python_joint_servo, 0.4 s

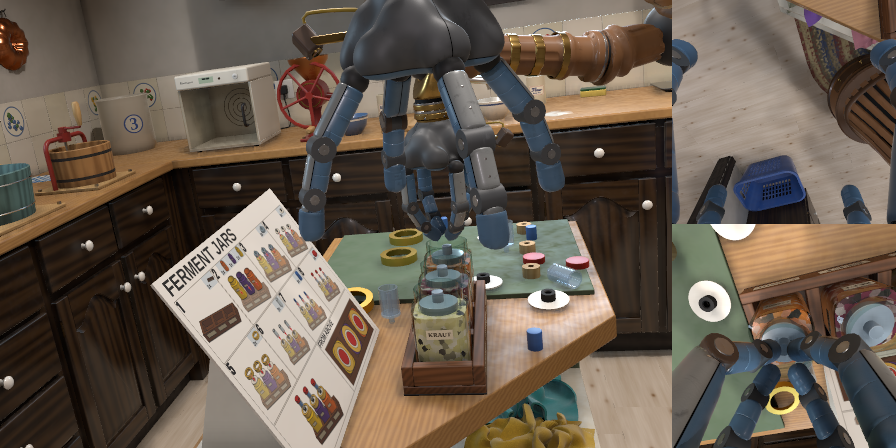R joints 3 -2 3 101 0 -99 -12, 522 -290 161, 0 0 -100, 99 10 0, 17, tips 0 -18 179, 18 -1 179, 1 19 179, -19 0 179. L joints -12 27 10 89 -5 -116 90, 711 192 345, 0 0 -100, 0 -100 0, 195, tips 0 110 179, 110 0 179, 0 -110 179, -110 0 179. Torso joints 690. Base. Camera 912 736 491, -19 -94 -26, -96 24 -14
right.servo_j([0.058, -0.033, 0.052, 1.768, 0.005, -1.732, -0.212])
right.gripper.move(0.017)
right.move_thumb(0.000, -0.018, 0.179)
right.move_index(0.018, -0.001, 0.179)
right.move_middle(0.001, 0.019, 0.179)
right.move_ring(-0.019, 0.000, 0.179)
left.servo_j([-0.207, 0.475, 0.180, 1.552, -0.092, -2.017, 1.578])
left.gripper.move(0.195)
left.move_thumb(0.000, 0.110, 0.179)
left.move_index(0.110, 0.000, 0.179)
left.move_middle(0.000, -0.110, 0.179)
left.move_ring(-0.110, 0.000, 0.179)
torso.move(0.690)
base.move(0.000, 0.000, 0.000)

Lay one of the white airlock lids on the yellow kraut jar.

right.servo_j([0.078, -0.058, 0.073, 1.812, 0.008, -1.753, -0.239])
right.gripper.move(0.043)
right.move_thumb(0.000, -0.033, 0.179)
right.move_index(0.032, 0.000, 0.179)
right.move_middle(0.000, 0.033, 0.179)
right.move_ring(-0.032, 0.000, 0.179)
left.servo_j([-0.207, 0.474, 0.180, 1.554, -0.092, -2.018, 1.578])
